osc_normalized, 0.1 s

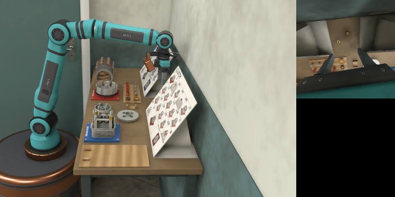R 721 -228 146, -1 -1 -100, -1 -100 1, 73. Camera 265 -1710 776, 23 87 -44, 97 -22 7

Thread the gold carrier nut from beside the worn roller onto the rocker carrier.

[0.004, 0.007, -0.115, 0.000, 0.000, 0.000, -0.33]
